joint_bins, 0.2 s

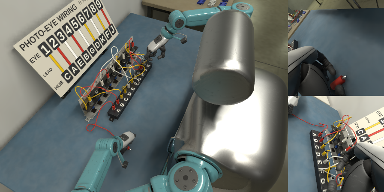R joints 121 90 -118 126 97 -52 -13, 389 -319 193, 1 0 -100, 70 72 1, 14, tips 18 27 107, 17 67 108, 6 44 74. L joints 73 44 -104 113 79 -36 -34, 341 83 0, 7 -1 -100, 14 99 0, 15, tips 17 -26 106, 17 -67 108, 7 -44 68. Torso joints 349. Base. Camera 101 389 909, 27 -54 -80, -90 -44 0

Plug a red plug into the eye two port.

128 128 128 128 128 128 128 37 128 128 128 128 128 128 128 128 128 129 129 128 129 128 127 128 39 128 128 128 128 128 128 128 128 131 128 128 128 128
